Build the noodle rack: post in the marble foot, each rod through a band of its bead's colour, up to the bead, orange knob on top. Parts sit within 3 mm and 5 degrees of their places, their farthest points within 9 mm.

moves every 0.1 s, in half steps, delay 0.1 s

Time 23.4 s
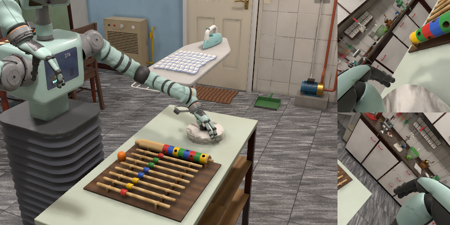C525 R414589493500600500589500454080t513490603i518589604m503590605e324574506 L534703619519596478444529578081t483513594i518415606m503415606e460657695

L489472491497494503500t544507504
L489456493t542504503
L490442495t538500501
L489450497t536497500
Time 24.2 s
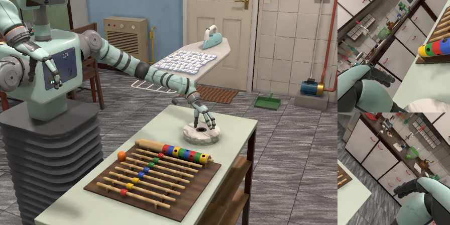C525 R412589492500600500589500454080t513490603i518589604m503590605e323573507 L533690618518596477443529577081t521510604i518415606m503415606e461654698

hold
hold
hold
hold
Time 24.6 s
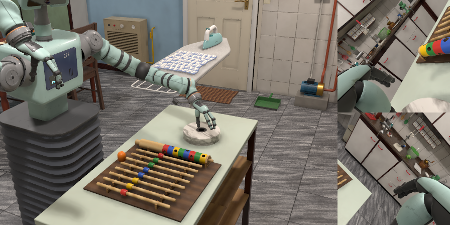C525 R413589492500600500589500454080t513490603i518589604m503590605e324573507 L533691618518596477442529576079t513507604i518415606m503415606e461654698

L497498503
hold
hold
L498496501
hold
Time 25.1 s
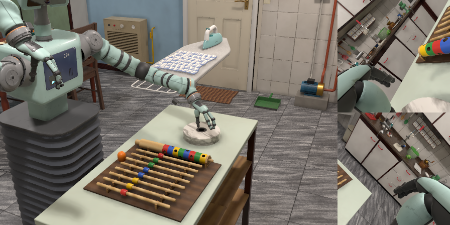C525 R413589492500600500589500454080t513490603i518589604m503590605e324573507 L533691618518596477442529576079t513507604i518415606m503415606e461654699

L497496497500502500500t500493501i500503500m500505500
L494494494502506499500t500487501i500508500m500511500
L485492486503512501500t500487500i500508499m500511500
L478488476505518503500m500505500
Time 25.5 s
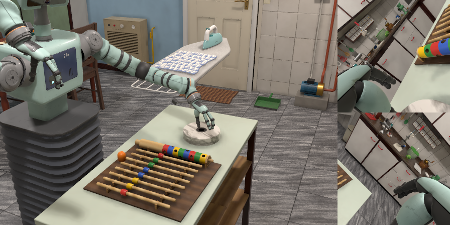C525 R413589492500600500589500454080t513490603i518589604m503590605e324573507 L532690617517596477445528579064t513498605i518422607m504422606e462653698

L471486467507524502500t500498500i500505499m500505500
L463484461507528502500t500499500
L460484458508532504500t500495500i500502501m500502500
L458486461508534504500t500499500i500501500m500501500
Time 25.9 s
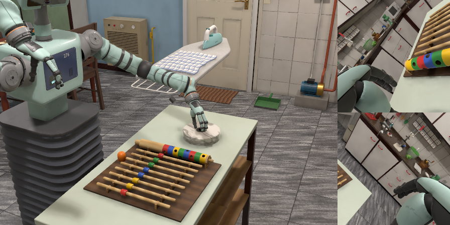C525 R413589492500600500589500454080t513490603i518589604m503590605e324573507 L525688609511597480460523589053t513493605i518428605m504428606e464651695

L459490463509534503500t500496500i500504500m500502500
L460492466509534503500t500502500i500501500m500501500
L461494468508534506500
L459496471508534506500i500498500
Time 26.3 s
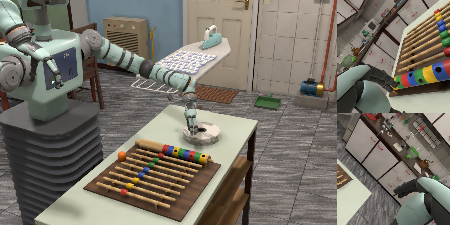C525 R413589492500600500589500454080t513490603i518589604m503590605e324573507 L516687601504599485484516598049t513491605i518430606m504429606e468648689

L461500475509534503500
L461502477509534503500
L464504478509532503500
L464506480508532504500
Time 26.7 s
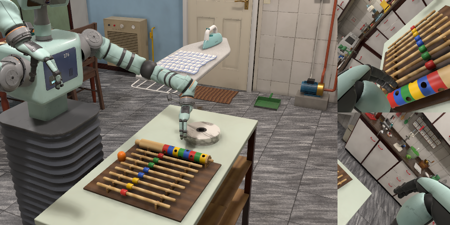C525 R413589492500600500589500454080t513490603i518589604m503590605e324573507 L507687595498600492510509599051t513493605i518428606m504429606e471647682

L465508484508534504500
L467510487509534503500
L469512489509530503500
L476510491508524504500
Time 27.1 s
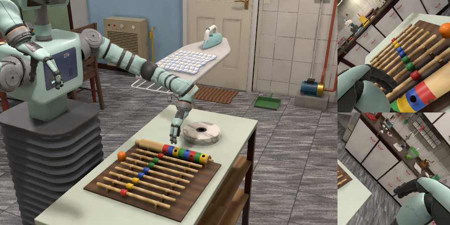C525 R413589492500600500589500454080t513490603i518589604m503590605e324573507 L500690591494600499534503594051t513493605i518428606m504429606e472646674

L482508495505520503500
L487504498503514501500
L492502501503508501500
hold
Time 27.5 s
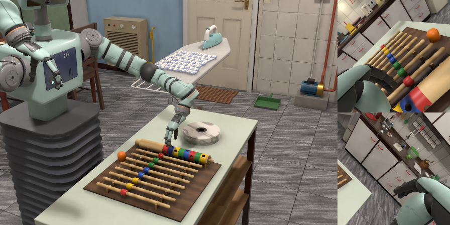C525 R413589492500600500589500454080t513490603i518589604m503590605e324573507 L496692590492600504547500588051t513493605i518428606m504429606e472645667

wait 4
L501498502
hold
hold
hold
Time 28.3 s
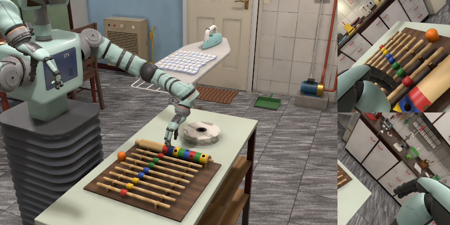C525 R413589492500600500589500454080t513490603i518589604m503590605e324573507 L497692590492600504547500588051t513493605i518428606m504429606e472645667

Rt500505501i500495501m500494500 L499508503
Rt500511501i500489501m500489500 L499520503
Rt500511501i500488501m500488500 L501534502
Rt500512500i500489500m500488500 L501542502
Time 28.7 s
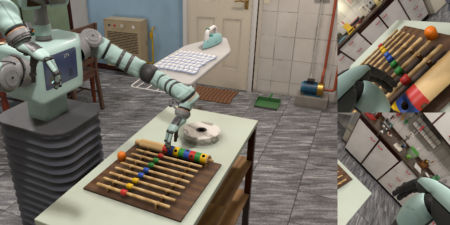C525 R413589492500600500589500454071t513497605i518581606m503582605e324573507 L497696590492600504547500588051t513493605i518428606m504429606e471646666

Rt500511500i500489500m500488500 L499540503
Rt500511500i500489500m500488500 L499532503t500498500i500501500m500503500
Rt500512500i500489500m500488500 L498522501t500496500i500504500m500505500
Rt500511500i500488500m500488500 L499512503m500505500
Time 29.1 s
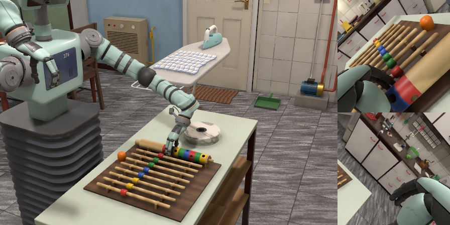C525 R413589492500600500589500454044t513510605i518567606m503567605e324573507 L497704590492600504547500588050t513492605i518429606m504430606e469649664

Rt500510500i500494500m500495500 Lt500496500i500504500m500505500
Rt500503500i500495500m500495500 L499498503t500496500i500505500m500506500
Rt500503500 Lt500496500i500505500m500506500
Rt500503499i500496499 Lt500496500i500505500m500506500
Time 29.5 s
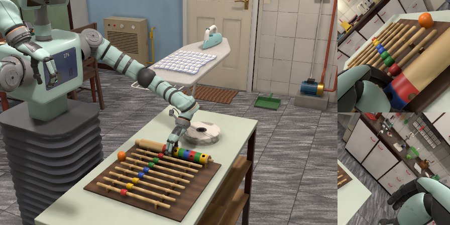C525 R413589492500600500589500454026t513519605i518558606m503558605e324573507 L497706590492600504547500588039t513487605i517434606m504437606e469650663

Rt501511498i500492498m500496499 Lt500496500i500506500m500506500
Rt500501500i500499500m500499500 Lt500495500i500506500m500500499
Ri500502501 Lt500495500i500502500
Ri500504501m500501500 Lt500498499m500499499
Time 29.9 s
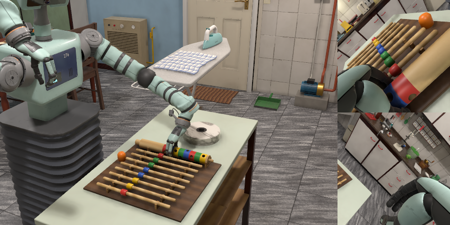C525 R413589491500600500589500454017t513525604i518554605m504555605e324573507 L497706590492600504547500588031t513483605i518439606m504440606e469650663

Rt500498500m500501500 Lt501487497i500511497m500508498
Re499488509 Lt502474491i499521493m500513496
R497500503 Lt504464484i499528489m500517494
R497512505498496501500 Lt503468485m500513495
